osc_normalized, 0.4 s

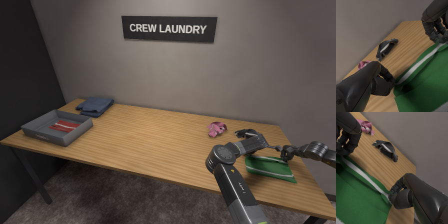R 711 -63 34, 7 1 -100, 98 17 8, 0, tips 14 46 121, 16 59 126, 3 57 125, -13 51 122, -28 53 109. L 705 128 34, 8 -1 -100, -99 11 -8, 0, tips 16 -52 119, 17 -58 126, 4 -53 124, -13 -50 122, -28 -52 110. Base. Camera -111 460 733, 84 21 -50, 25 -97 2

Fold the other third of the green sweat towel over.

[-0.022, 0.004, 0.025, 0.003, -0.008, -0.002, 1.00, 0.000, 0.000, 0.000, 0.001, -0.008, -0.006, 0.002, -0.011, -0.001, 0.000, 0.000, 0.000, 0.000, -0.006, 0.000, -0.018, -0.005, 0.026, -0.008, -0.016, 0.001, 1.00, 0.000, 0.000, 0.000, 0.000, 0.000, 0.000, 0.000, 0.000, 0.000, 0.000, 0.000, 0.000, 0.000, 0.000, 0.000, 0.000, 0.000, 0.000]
